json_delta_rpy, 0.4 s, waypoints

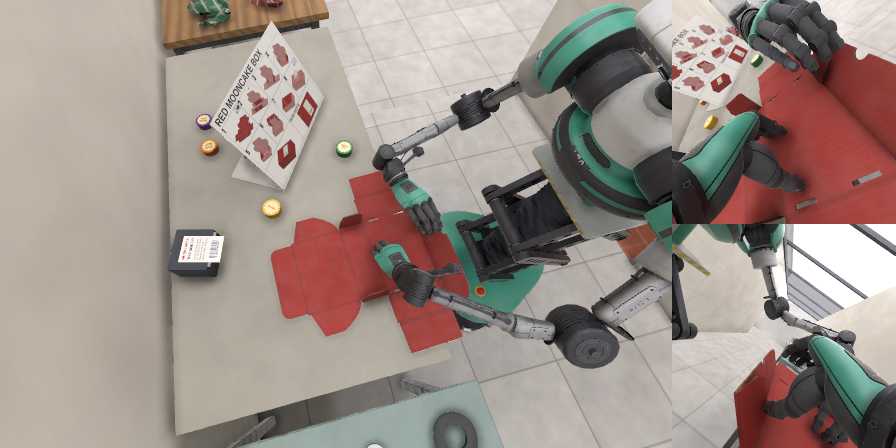R 417 -14 845, -21 65 -73, -21 70 68, 74, tips 15 3 124, 21 92 126, 4 92 125, -13 92 122, -27 92 108. L 536 71 798, 1 -1 -100, -10 100 -1, 79, tips 16 -1 126, 21 -91 128, 4 -99 126, -12 -100 122, -28 -99 105. Base. Camera 717 282 1639, -6 -40 -91, -98 22 -3

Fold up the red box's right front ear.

{"right": {"position": {"x": 0.3, "y": -0.8, "z": 0.1}, "rotation": {"roll": 0.1, "pitch": 0.1, "yaw": -0.1}, "grip": 0.79, "thumb": {"thumb_x": 2.1, "thumb_y": -2.3, "thumb_z": 0.0}, "index": {"index_x": -0.1, "index_y": -0.5, "index_z": 0.0}, "middle": {"middle_x": 0.0, "middle_y": 0.2, "middle_z": 0.0}, "ring": {"ring_x": 0.0, "ring_y": 0.2, "ring_z": 0.0}, "little": {"little_x": -0.8, "little_y": 1.6, "little_z": -0.2}}, "left": {"rotation": {"roll": -0.4, "pitch": 0.7, "yaw": 0.0}, "grip": 0.77, "thumb": {"thumb_x": -0.8, "thumb_y": -4.7, "thumb_z": 0.6}, "index": {"index_x": 0.1, "index_y": -3.5, "index_z": -1.2}, "middle": {"middle_x": 0.0, "middle_y": 0.2, "middle_z": 0.1}, "ring": {"ring_x": 0.1, "ring_y": 0.4, "ring_z": 0.0}, "little": {"little_x": -0.3, "little_y": -0.7, "little_z": -0.6}}, "base": {"forward": -0.1, "left": 0.0, "turn_left": 0.0}}
